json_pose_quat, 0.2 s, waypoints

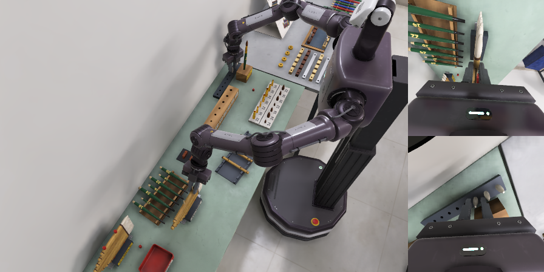R 577 -364 829, 0 0 -100, -63 -78 0, 22. L 566 444 911, 9 43 -90, -98 22 0, 12. Base. Camera 331 986 2220, 17 -52 -84, -96 -27 -3
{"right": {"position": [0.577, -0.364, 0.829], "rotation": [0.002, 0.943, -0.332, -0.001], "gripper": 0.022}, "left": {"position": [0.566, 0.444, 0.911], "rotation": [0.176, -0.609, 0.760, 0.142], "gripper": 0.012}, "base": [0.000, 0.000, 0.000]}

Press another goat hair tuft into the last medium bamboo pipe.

{"right": {"position": [0.578, -0.364, 0.818], "rotation": [0.001, 0.943, -0.332, 0.000]}, "left": {"position": [0.566, 0.444, 0.903], "rotation": [0.176, -0.609, 0.760, 0.141], "gripper": 0.000}}
